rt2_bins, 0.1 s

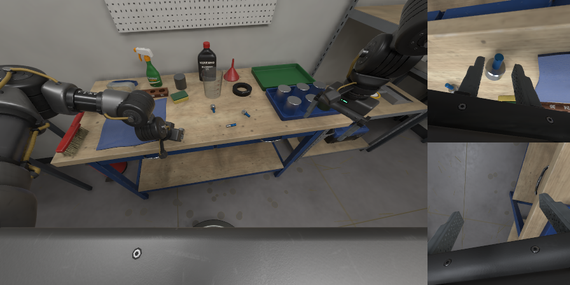R 440 -360 1118, 0 0 -100, 82 57 0, 110. L 532 173 943, 53 -12 -84, 23 97 0, 40. Base. Head 0 54. Camera 123 0 1463, 58 0 -81, 0 -100 0

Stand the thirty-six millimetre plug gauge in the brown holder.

0 128 128 128 128 128 128 0 131 127 124 128 128 128 161 128 128 128 128 128
